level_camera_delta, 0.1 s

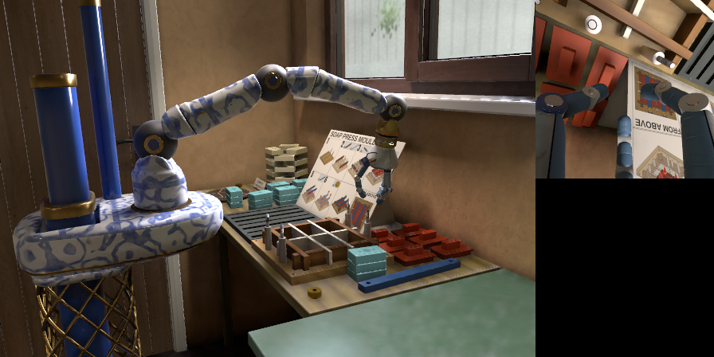R 288 341 1273, -15 98 14, -29 -18 94, 43, tips 0 -29 146, 25 15 146, -26 14 147. Base. Camera 468, -1 21 98, 100 4 0

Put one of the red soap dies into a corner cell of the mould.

R513535503503494498501t500500500i500500500m499500500 B500500500
